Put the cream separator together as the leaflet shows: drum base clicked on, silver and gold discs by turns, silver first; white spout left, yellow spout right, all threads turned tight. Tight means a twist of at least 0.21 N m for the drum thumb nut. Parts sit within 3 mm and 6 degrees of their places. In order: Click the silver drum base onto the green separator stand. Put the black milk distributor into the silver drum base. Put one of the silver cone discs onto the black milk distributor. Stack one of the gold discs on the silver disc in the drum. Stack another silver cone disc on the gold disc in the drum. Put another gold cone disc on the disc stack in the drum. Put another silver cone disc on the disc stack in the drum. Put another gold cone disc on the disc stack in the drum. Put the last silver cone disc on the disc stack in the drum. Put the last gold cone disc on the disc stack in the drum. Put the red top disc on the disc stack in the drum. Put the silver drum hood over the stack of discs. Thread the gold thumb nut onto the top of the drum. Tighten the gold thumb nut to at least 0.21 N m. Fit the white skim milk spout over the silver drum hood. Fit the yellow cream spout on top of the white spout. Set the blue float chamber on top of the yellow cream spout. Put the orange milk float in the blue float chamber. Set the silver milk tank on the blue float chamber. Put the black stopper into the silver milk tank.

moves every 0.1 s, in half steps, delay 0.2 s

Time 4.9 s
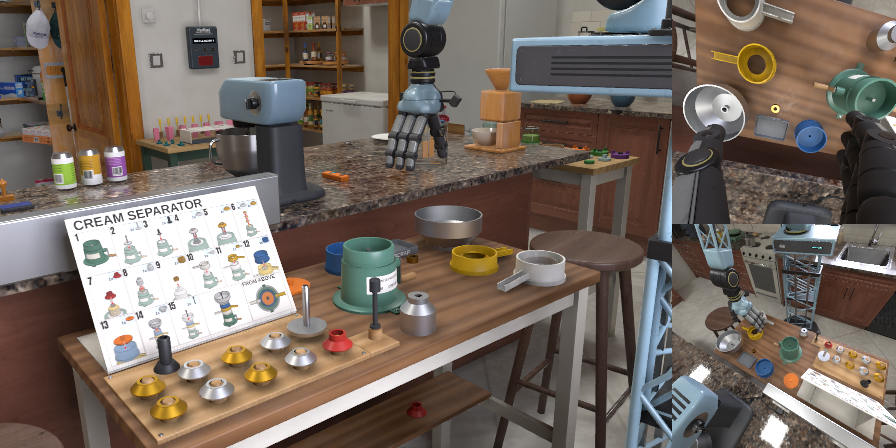C516 R552570640500600500433500426152t500408676i530590678m500590678r470590678e579393608

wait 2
R500498500
Re505500496
Re506502494
Re507504491
Re507504491
Re509506488
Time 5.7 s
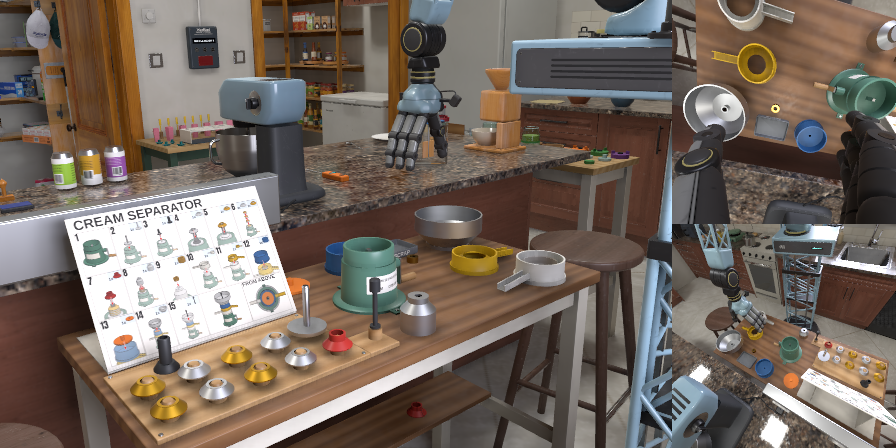C516 R552569640500600500433500426152t500408676i530590678m500590678r470590678e580393608

Re512506487
Re514508484
R500498500e514508484
Re515510482
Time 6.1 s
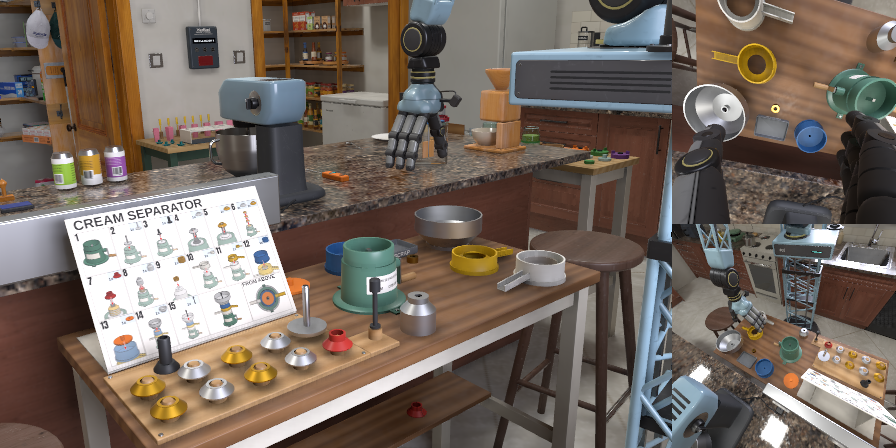C516 R552569640500600500433500426152t500408676i530590678m500590678r470590678e582394605

Re517512481
Re518514479
Re520514478
Re520516478
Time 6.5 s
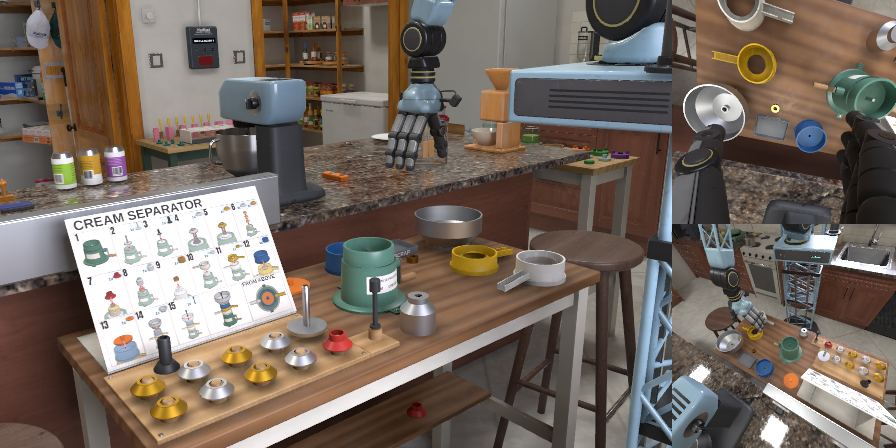C516 R551569640500600500433500426152t500408676i530590678m500590678r470590678e585396602

Re519516476
Re516518475
Re518518474
Re519520476
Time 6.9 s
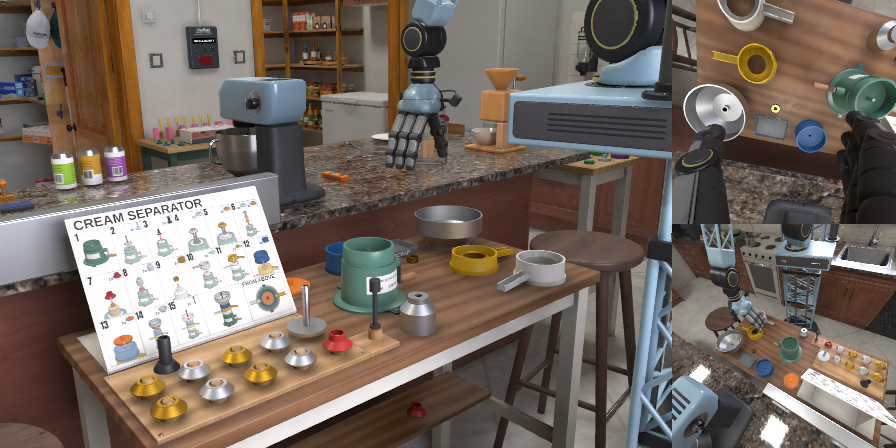C516 R552569640500600500433500426152t500408676i530590678m500590678r470590678e589399597

Re519520476
Re516520475
Re516522475
Re516522475
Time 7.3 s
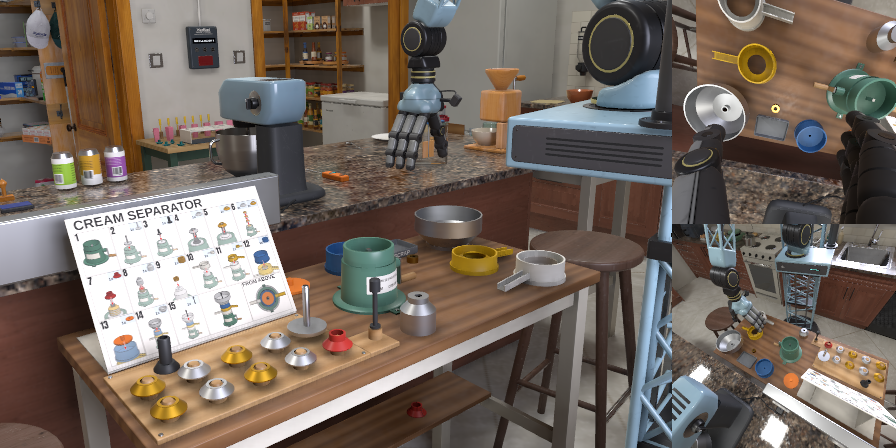C516 R552569640500600500433500426152t500408676i530590678m500590678r470590678e593403591

Re516522475
R500500500e516524475
Re516524475
Re515524476
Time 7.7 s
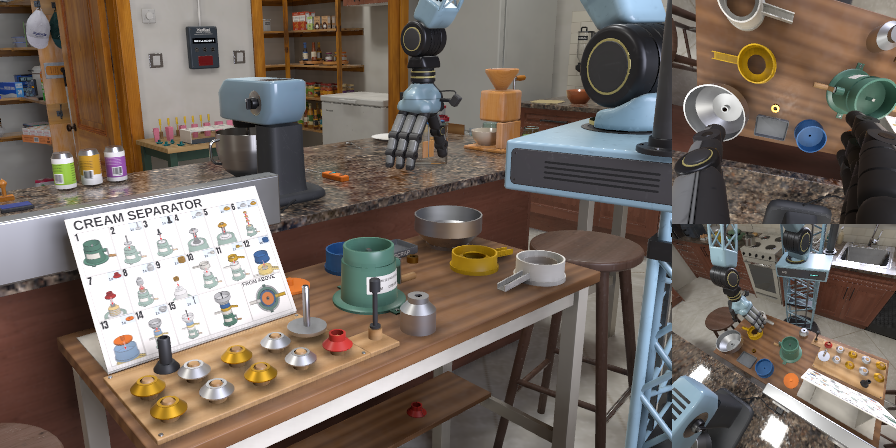C516 R551569640500600500433500426152t500408676i530590678m500590678r470590678e596408586

Re513524476
Re513526476
Re515526476
Re513528476
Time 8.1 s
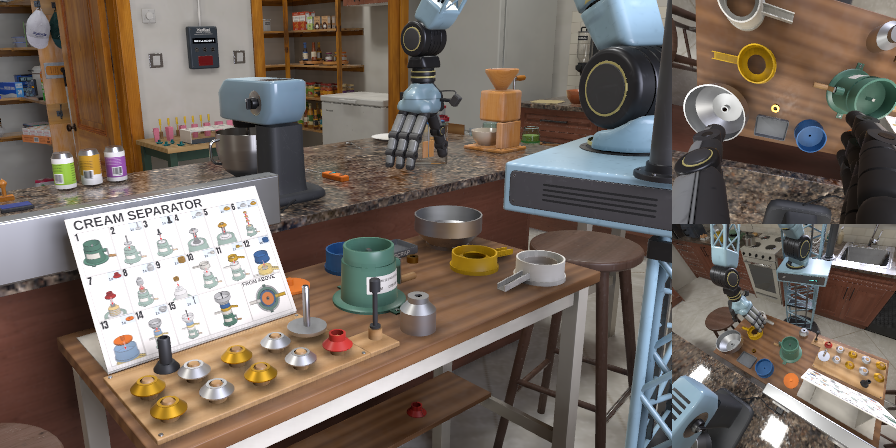C516 R551569640500600500433500426152t500408676i530590678m500590678r470590678e599413581

Re512528474
Re510526480
Re509520484
Re506516487
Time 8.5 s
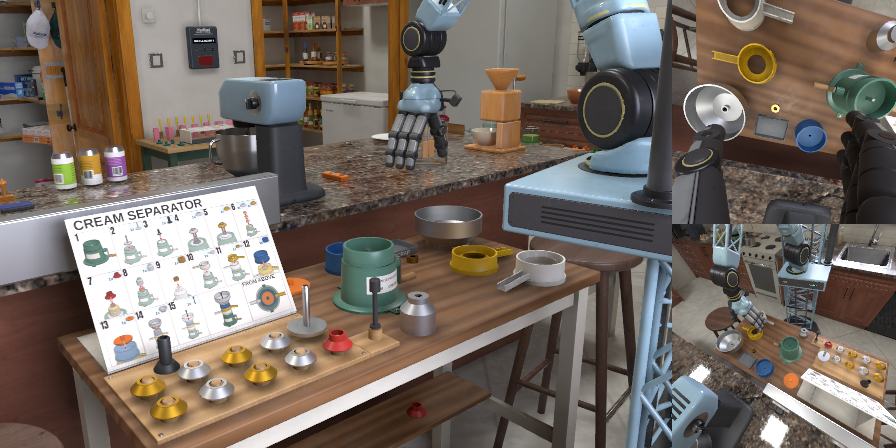C516 R552569640500600500433500426152t500408676i530590678m500590678r470590678e602419575

R500502500e505514490
Re504512492
R502502499
Re503506497
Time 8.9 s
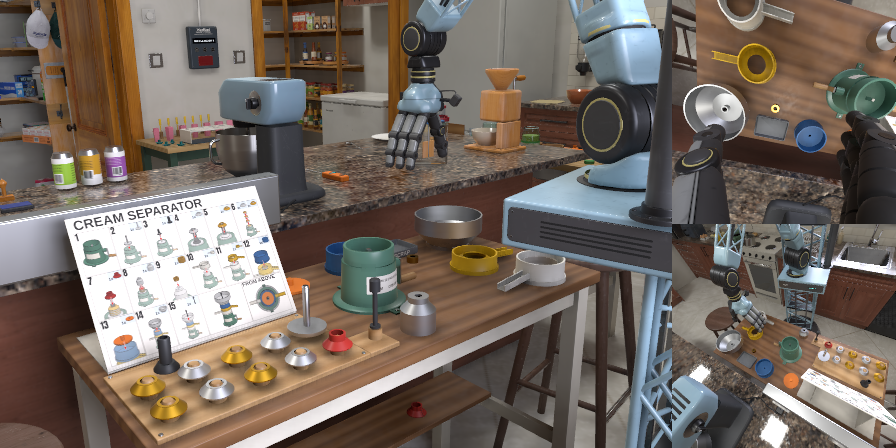C516 R551569640500600500433500426152t500408676i530590678m500590678r470590678e604423572

R500502500
hold
hold
hold
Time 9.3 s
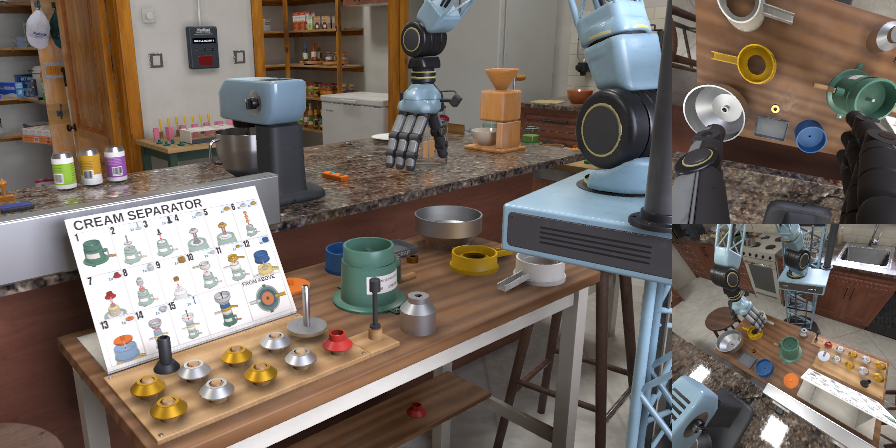C516 R552570640501600500433500426152t500408676i530590678m500590678r470590678e604424571

B498500500
B489500500
B477500500
B472500500
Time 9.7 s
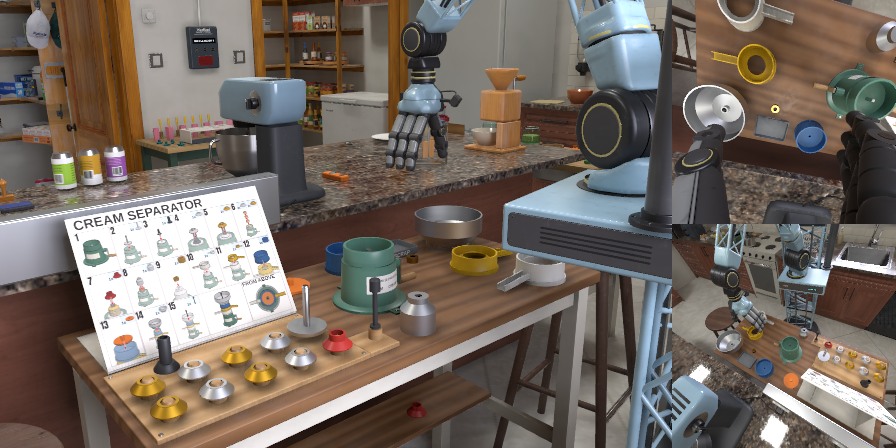C516 R552570640501600500433500426152t500408676i530590678m500590678r470590678e604424571

B479500500
hold
hold
hold
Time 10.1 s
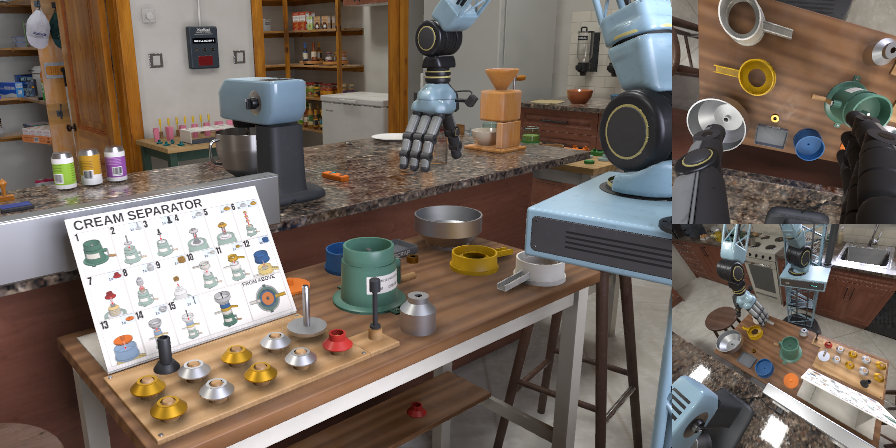C516 R559569633500600500433500426152t500408676i530590678m500590678r470590678e611424565

hold
hold
hold
hold
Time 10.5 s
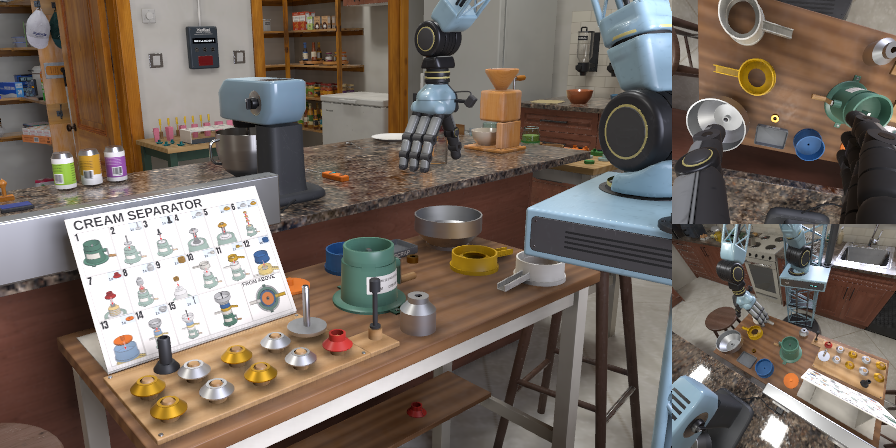C516 R559569634500600500433500426152t500408676i530590678m500590678r470590678e612424565

hold
Ri500502499r500502499
Ri500510495r500510495
Ri500520490r500520490
Ri500523487r500523487
Ri500524484r500524484
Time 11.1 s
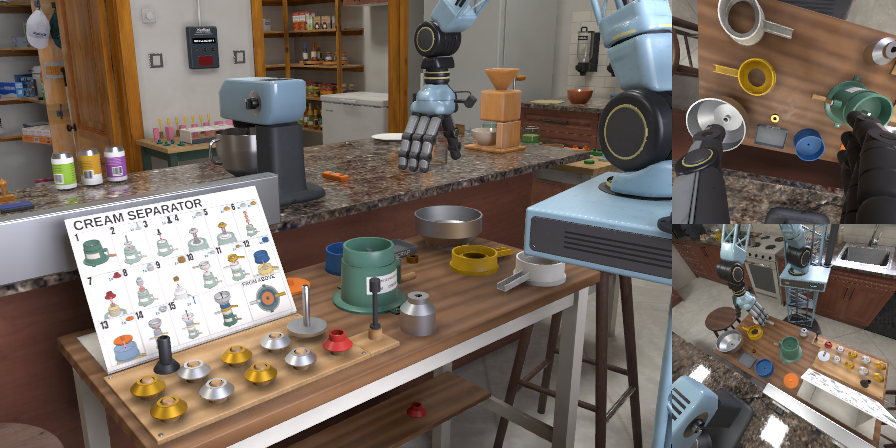C516 R559570634501600500433500426152t500408676i530593677m500590678r470593677e612424565

hold
Ri500511492r500511492
hold
hold
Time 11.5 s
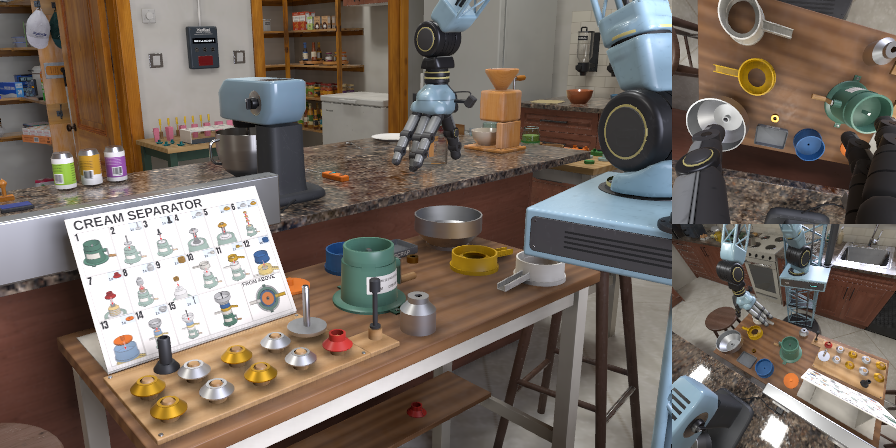C516 R559570634501600500433500426152t500407676i530620661m500590678r470620661e612424565

R485506482t500503500m500497500
R469514462t500507500m500494500
R452524443t500509500m500491500
R441528430498500501500t500510500m500490500
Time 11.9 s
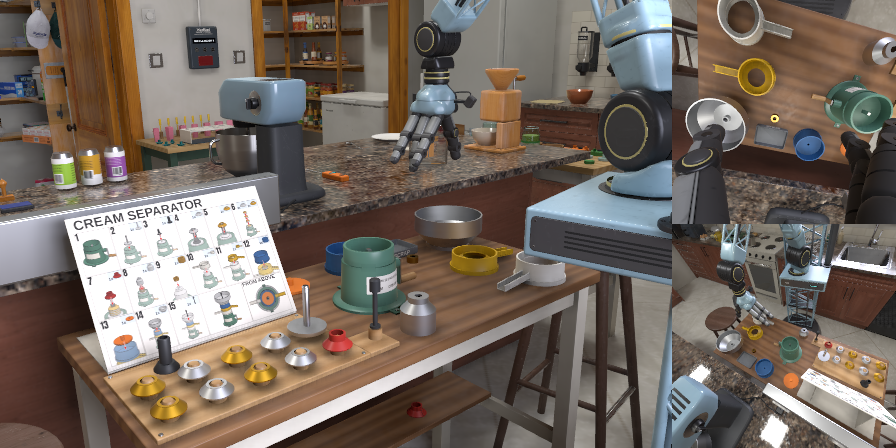C516 R558570633500600500432500426152t500408676i530624658m500589678r470624658e611424564

R434532424t500510499m500490499
R431532421499500503500t500509499m500490499
R433532420t500507500m500490500
R433532420t500506500m500489500
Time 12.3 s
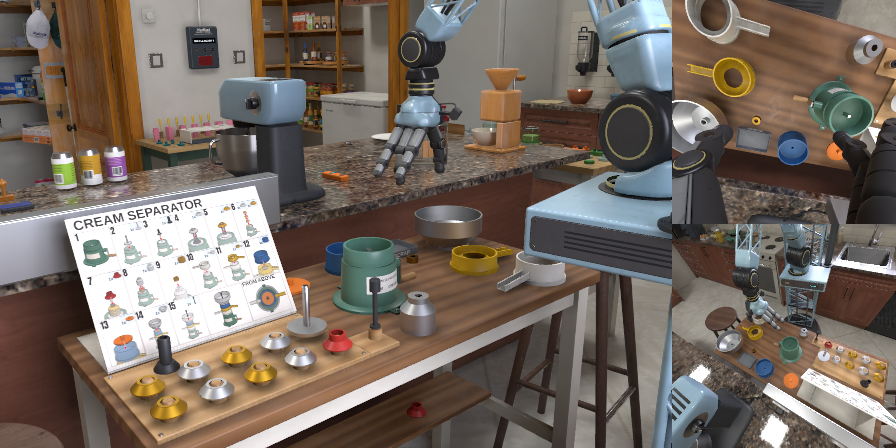C516 R546576619501600499432500426134t500420676i530624658m500577679r470624658e605425563

R433532420499500503500t500506500m500489500
R433532420t500507500m500488500
R433530420497500503500t500508500m500489500
R433532420t500508500m500488500
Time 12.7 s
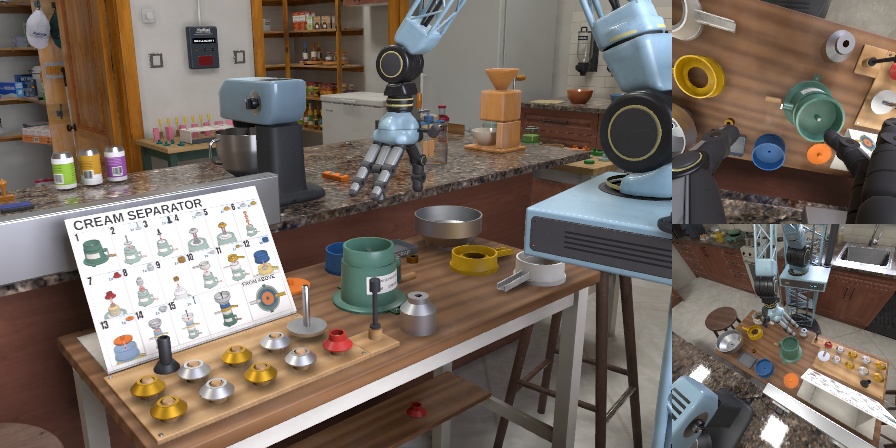C516 R534582604500600499432499426116t500427676i530624658m500566678r470624658e597426561

R434532422t500509500m500488500
R433532420t500509500m500488500
R434530422499498503500t500509500m500488500
R434532422t500509500m500488500
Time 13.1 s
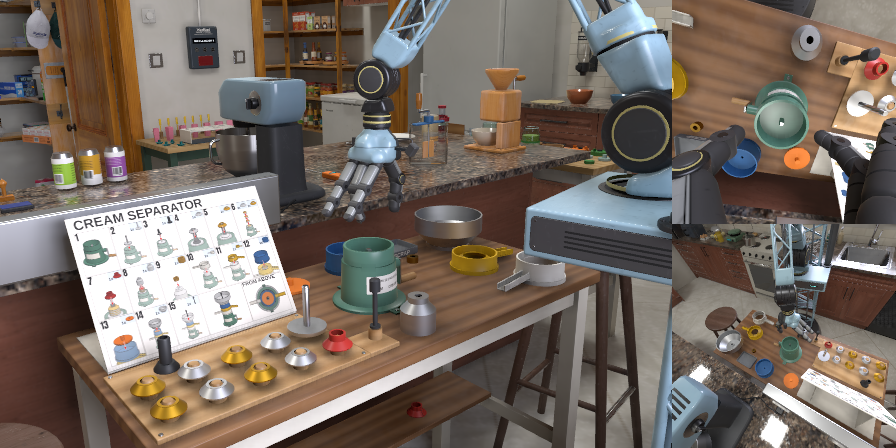C516 R518590585499600498432498427091t500436676i530624658m500550678r470624658e586430560

R434532422499500503500t500509500m500488500
R433532420499500503500t500509500m500488500
R431530421497500503500t500510500m500495500
R433530420t500511500m500495500
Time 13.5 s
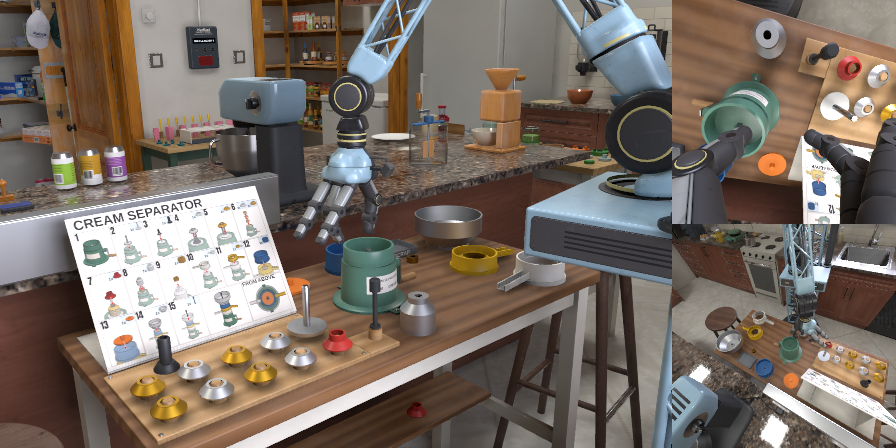C516 R504596568498600497432497426067t500446676i530624658m500536678r470624658e573435556

R436530423t500512500m500497500
R440528428t500512499m500497500
R454522444t500512499e459522470
R469516462499500503500t500503499m500495499e473514478
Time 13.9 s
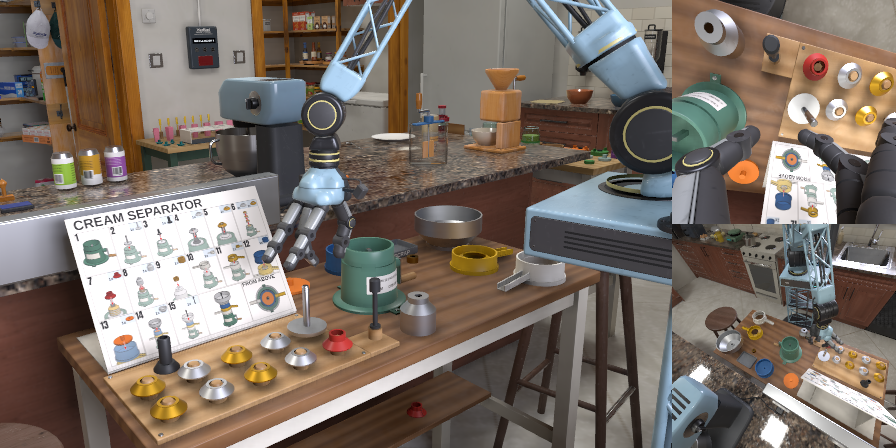C516 R489603552498600496432496427048t500457676i530624658m500528678r470624658e561441550

R485506482t500512497i500498501m500479493r500498501
Rt500502500i500501499m500500501r500501499
R500500500t500504501m500505502
Rt500501501i500503497m500511503r500503497
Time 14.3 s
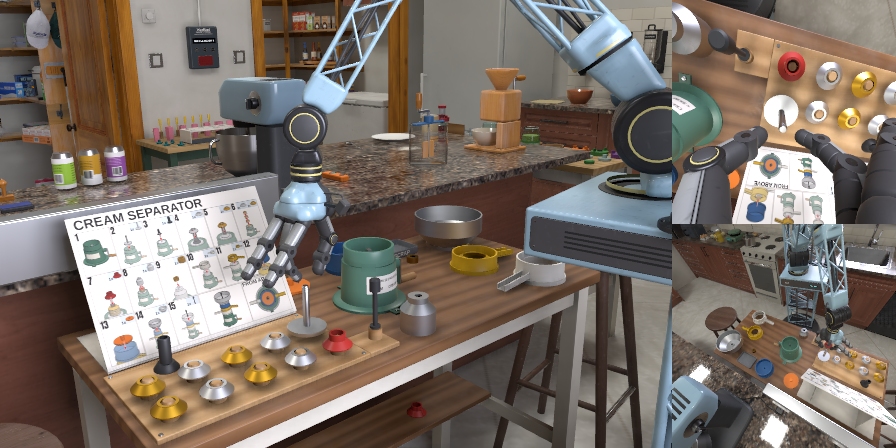C516 R482607543497600496432495427031t500467675i530623659m500521677r470623659e554445546

Ri500504496r500504496
hold
Ri500503497r500503497
hold
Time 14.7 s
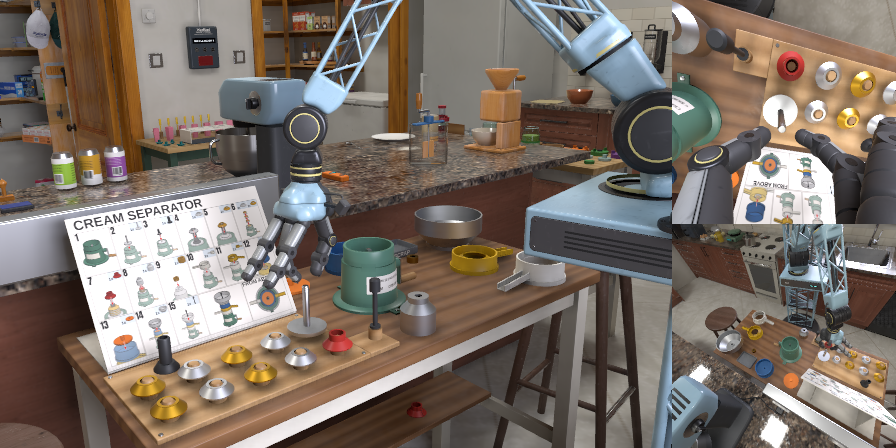C516 R482607543497600496432495427032t500470676i530621660m500525678r470621660e554445546

R500502500
R498518505i500503497r500503497
R496536508
R498550505i500503497r500503497
R500554500i500503497r500503497
R500548500i500503497r500506494
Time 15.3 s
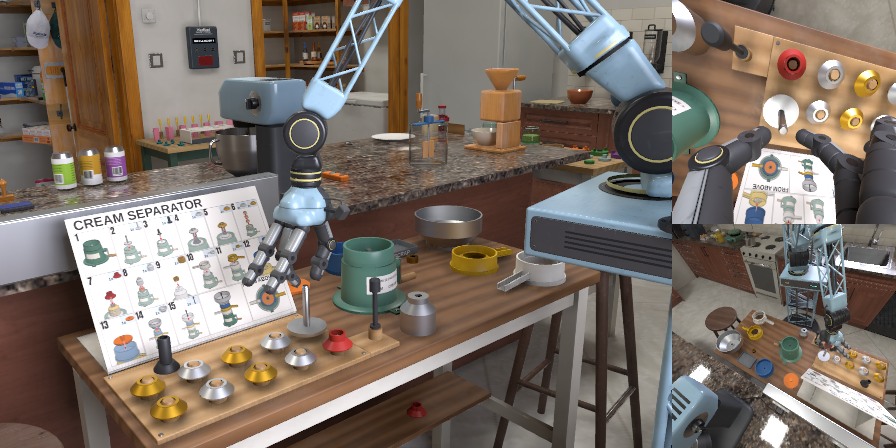C516 R482609543497600496432495427032t500471676i530619662m500526678r470619662e552447547

R500536500i500503497
R501518502
hold
Ri500506495
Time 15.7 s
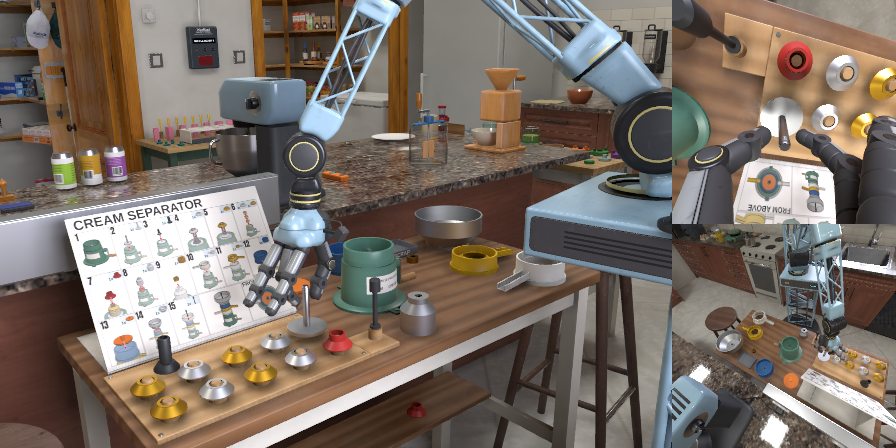C516 R481620544497600496432495427032t500471676i530616664m500526678r470618663e546453548

Ri500506495
Rt500501500i500509492m500499500
Rt500504500m500495500
hold
